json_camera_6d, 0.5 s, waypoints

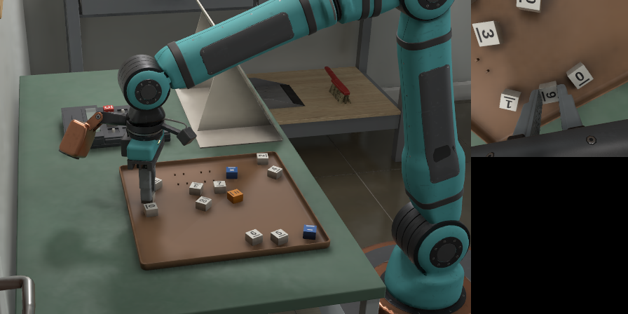R -169 64 1512, -2 88 47, -12 46 -88, 22. Base. Camera 791, 2 -89 -46
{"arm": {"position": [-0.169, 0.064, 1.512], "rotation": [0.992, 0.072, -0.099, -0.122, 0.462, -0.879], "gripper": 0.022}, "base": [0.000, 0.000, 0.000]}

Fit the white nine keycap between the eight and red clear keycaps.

{"arm": {"position": [-0.180, 0.000, 1.517], "rotation": [0.967, 0.132, -0.216, -0.252, 0.448, -0.858], "gripper": 0.000}, "base": [0.000, 0.000, 0.000]}
